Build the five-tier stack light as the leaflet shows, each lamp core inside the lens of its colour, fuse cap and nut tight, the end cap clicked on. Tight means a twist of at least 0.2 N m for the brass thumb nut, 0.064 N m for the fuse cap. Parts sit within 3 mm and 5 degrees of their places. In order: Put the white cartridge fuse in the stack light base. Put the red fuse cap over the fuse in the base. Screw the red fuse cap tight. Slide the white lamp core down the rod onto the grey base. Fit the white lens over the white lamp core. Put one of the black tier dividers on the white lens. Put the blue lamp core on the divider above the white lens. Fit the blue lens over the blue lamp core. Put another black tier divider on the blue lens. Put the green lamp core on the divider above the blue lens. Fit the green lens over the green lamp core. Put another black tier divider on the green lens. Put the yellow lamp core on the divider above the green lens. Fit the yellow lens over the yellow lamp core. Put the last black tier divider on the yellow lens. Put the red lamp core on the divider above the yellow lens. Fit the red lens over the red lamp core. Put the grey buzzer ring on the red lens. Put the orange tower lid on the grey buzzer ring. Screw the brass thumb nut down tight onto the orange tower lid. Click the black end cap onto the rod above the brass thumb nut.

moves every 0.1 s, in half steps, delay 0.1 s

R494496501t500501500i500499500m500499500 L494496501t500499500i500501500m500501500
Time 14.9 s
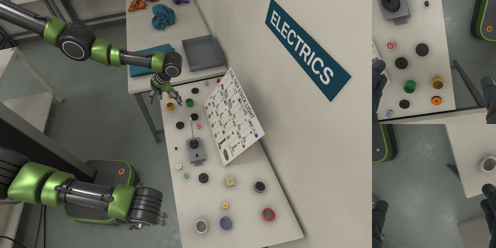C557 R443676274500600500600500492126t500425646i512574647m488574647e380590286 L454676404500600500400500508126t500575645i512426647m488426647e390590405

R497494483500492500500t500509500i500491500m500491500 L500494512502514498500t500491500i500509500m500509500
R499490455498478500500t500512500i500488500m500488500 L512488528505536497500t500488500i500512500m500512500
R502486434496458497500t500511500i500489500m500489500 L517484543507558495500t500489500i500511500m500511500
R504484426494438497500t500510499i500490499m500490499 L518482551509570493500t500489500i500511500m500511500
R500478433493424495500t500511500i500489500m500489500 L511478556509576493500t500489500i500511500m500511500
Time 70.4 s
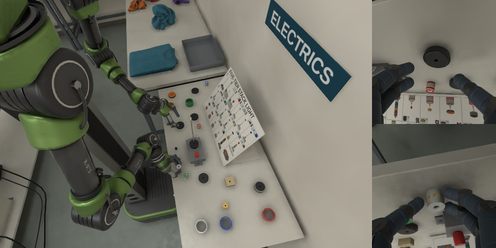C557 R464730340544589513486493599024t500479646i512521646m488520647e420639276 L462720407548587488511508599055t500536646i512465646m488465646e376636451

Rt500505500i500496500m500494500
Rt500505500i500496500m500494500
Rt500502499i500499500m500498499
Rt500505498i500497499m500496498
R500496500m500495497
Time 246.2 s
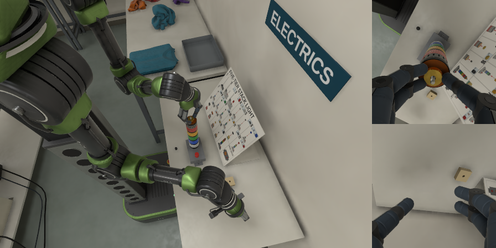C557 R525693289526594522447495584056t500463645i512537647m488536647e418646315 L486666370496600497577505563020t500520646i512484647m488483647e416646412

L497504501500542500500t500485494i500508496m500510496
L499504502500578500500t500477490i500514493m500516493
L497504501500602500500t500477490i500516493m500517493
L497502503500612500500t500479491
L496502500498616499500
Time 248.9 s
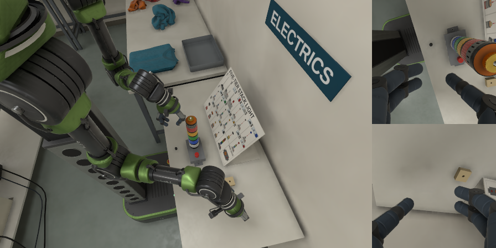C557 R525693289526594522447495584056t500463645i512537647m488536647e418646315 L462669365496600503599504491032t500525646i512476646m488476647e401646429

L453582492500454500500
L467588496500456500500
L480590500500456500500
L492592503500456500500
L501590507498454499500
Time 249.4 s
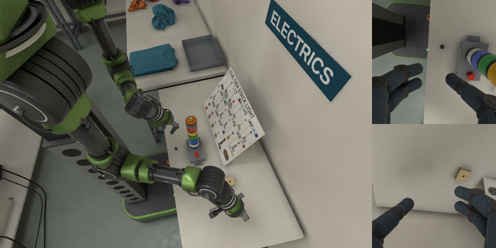C557 R525693289526594522447495584056t500463645i512537647m488536647e418646315 L456688364495600502597504525032t500525646i512476646m488476647e401646433

L508590510498454499500
L513588515496454498500
L517588516497456497500
L518590519497458497500
L517594521499462497500
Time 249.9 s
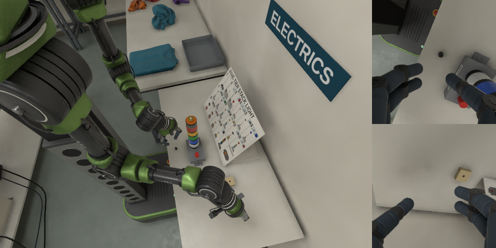C557 R525693289526594522447495584056t500463645i512537647m488536647e418646315 L459706366496600499585504553032t500525646i512476646m488476647e401646431

L511586518498474499500
L505570513498484499500
L498544508
hold
hold
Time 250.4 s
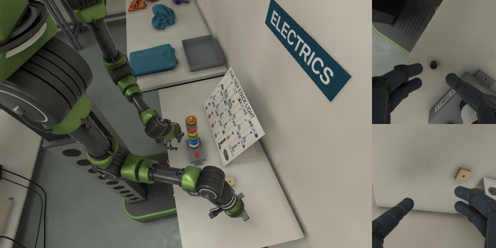C557 R525693289526594522447495584056t500463645i512537647m488536647e418646315 L461721369497600498575504566032t500525646i512476646m488476647e402646429

hold
hold
L498512499t500494500i500504500m500505500
L498528499
L500540500i500504500m500505500
L500542500t500496500i500504500m500505500
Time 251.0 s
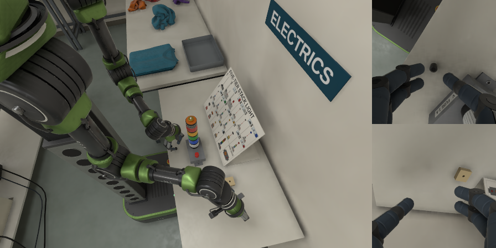C557 R525693289526594522447495584056t500463645i512537647m488536647e418646315 L461725369497600498575504566023t500520646i512480646m488480647e403647428

L499540502t500497499i500501500m500502500
L497534501t500494498i500504499m500504499
L497522501t500498500i500501500m500501500
Lt500496499i500503499m500503499
Lt500502501i500501501m500500501
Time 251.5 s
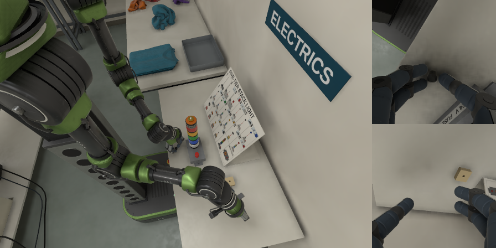C557 R525693289526594522447495584056t500463645i512537647m488536647e418646315 L461732369497600498575504566013t500514644i512483646m488484646e404647426

Lt500503501
Lt500504502
Lt500505502
Lt500498501i500505500m500506500
L499502502500502500500t500497501i500506500
Lt500496501m500506500
Lt500495500i500506499m500506499
Lt500495500i500506500m500506500
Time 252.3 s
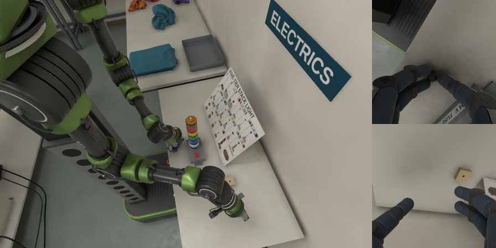C557 R525693289526594522447495584056t500463645i512537647m488536647e418646315 L461731369497600498576503565007t500513646i512488647m488489647e404647426

Lt500499499i500501499m500502499
Lt500496498i500503498m500503498
Lt500493497i500505497m500504497
Lm500504498
hold
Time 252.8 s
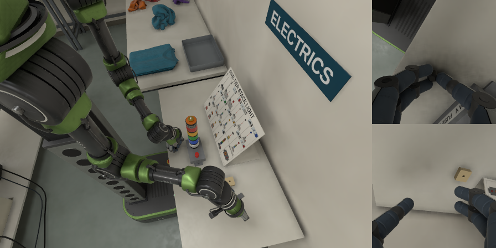C557 R525693289526594522447495584056t500463645i512537647m488536647e418646315 L461732369497600498576503565004t500512645i512490646m488492646e404647426

L497490501
L496468500
L497436501500502500500
L498406504500506500500
L499384506499510502500
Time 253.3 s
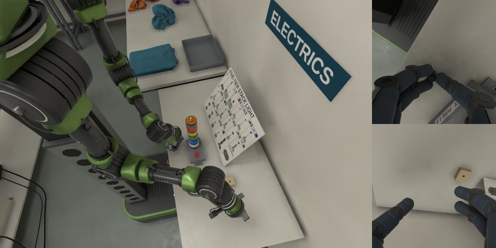C557 R525693289526594522447495584056t500463645i512537647m488536647e418646315 L461725369497600498576503564003t500511645i512490646m488492646e402646429

L500372509497516501500
L498366510497520501500
L498364510499522502500
L497364507498524504500
L498364505498524504500
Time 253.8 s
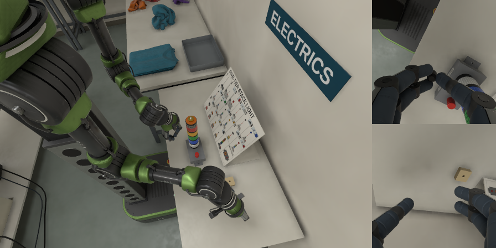C557 R525693289526594522447495584056t500463645i512537647m488536647e418646315 L461700370496600497583505556003t500511645i512490646m488492646e399646433

L503364503498524504500
L513364500498524504500
L534372498498524504500
L557384495498524504500
L581406495499522502500
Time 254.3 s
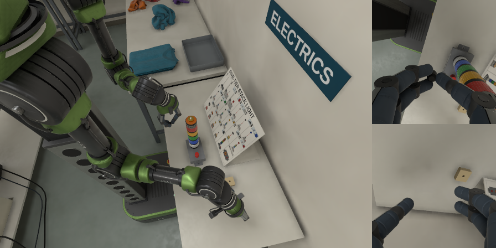C557 R525693289526594522447495584056t500463645i512537647m488536647e418646315 L464668371493600496592509538003t500511645i512490646m488492646e403647425

L598432497499518502500
L599460499502514501500
L585482501500508500500
L558494502
L530498503
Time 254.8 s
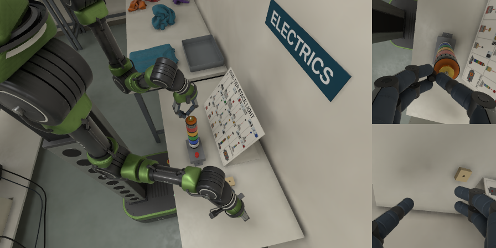C557 R526693289526594522447495584056t500463645i512537647m488536647e418646315 L484657370490599496596510527003t500511645i512490646m488492646e417646413

hold
hold
L497500501
hold
hold
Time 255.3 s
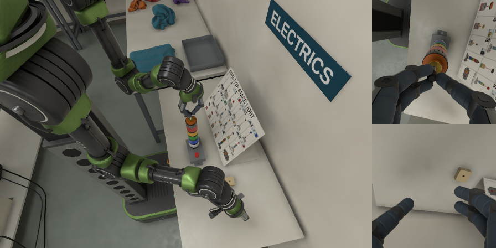C557 R525693289526594522447495584056t500463645i512537647m488536647e418646315 L486657370491599496596510527003t500511645i512490646m488492646e418646413

hold
L497506501
L498510499
L498516499
L497516501
L497516501
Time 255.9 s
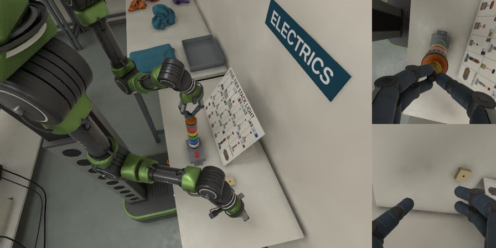C557 R525693289526594522447495584056t500463645i512537647m488536647e418646315 L486659370491600496596510527003t500511645i512490646m488492646e417646413

L497512501
hold
hold
L497500501
hold
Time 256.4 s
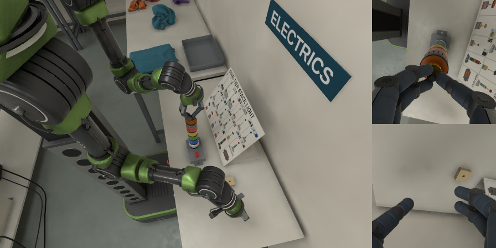C557 R525693289526594522447495584056t500463645i512537647m488536647e418646315 L486661370491600496596510527003t500511645i512490646m488492646e416646414

hold
L497504501t500491496i500508497m500505498
L497506501t500489495i500510496m500507498
L497508501
L497510501
L497512501i500509497m500508497
L497512503
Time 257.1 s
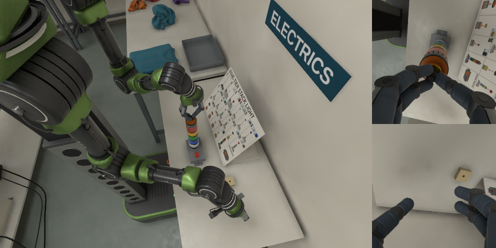C557 R525693289526594522447495584056t500463645i512537647m488536647e418646315 L487662370491600496596510527001t500509644i512490646m488492646e415646414

L497512503
hold
hold
hold
L495502502
L495496502
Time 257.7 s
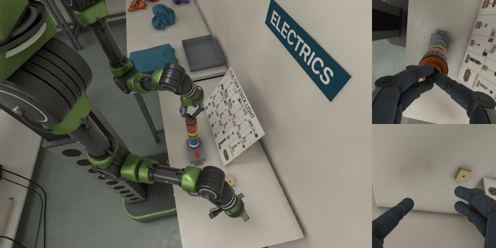C557 R525693289526594522447495584056t500463645i512537647m488536647e418646315 L487663370491600496596510527000t500509644i512491646m488493646e415646414

L496492500
L496490500
L495490502
hold
hold
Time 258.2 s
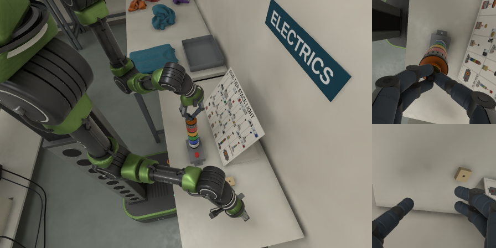C557 R526693289526594522447495584056t500463645i512537647m488536647e418646315 L487662370491600496596510527001t500509644i512491647m488493647e415646414

Lt500491496i500508496m500507496
L497492501500502500500t500499498i500501498m500499498
Lt500513501i500487500m500487500
Lt500520501i500484500m500481500
Lt500523501i500477500m500475500
L499496502i500484500m500482500
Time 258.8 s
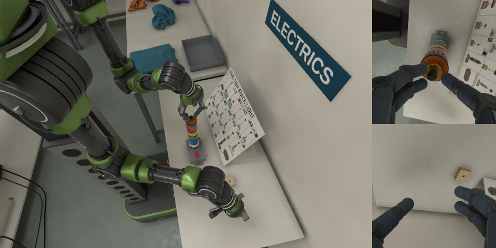C557 R525693289526594522447495584056t500463645i512537647m488536647e418646315 L486661370491600496596510526033t500526645i512477647m488477646e416646414

L498486505t500508500m500490500
L497474516496500498500
L490474546486500496500i500499500
L482484578477500494500
L476498601467500491500
